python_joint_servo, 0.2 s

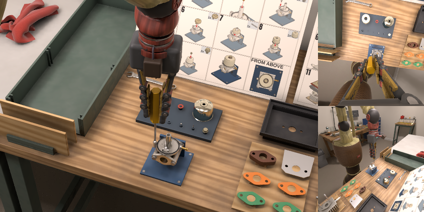R joints 16 7 31 94 0 47 159, 549 -144 170, 0 0 -100, 9 -100 0, 21. Torso joints 246. Base. Camera -183 -324 947, 68 16 -71, 25 -97 2
arm.servo_j([0.272, 0.129, 0.542, 1.642, -0.002, 0.821, 2.779])
arm.gripper.move(0.021)
torso.move(0.246)
base.move(0.000, 0.000, 0.000)

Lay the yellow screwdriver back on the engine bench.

arm.servo_j([0.273, 0.130, 0.542, 1.642, -0.002, 0.821, 2.822])
arm.gripper.move(0.012)
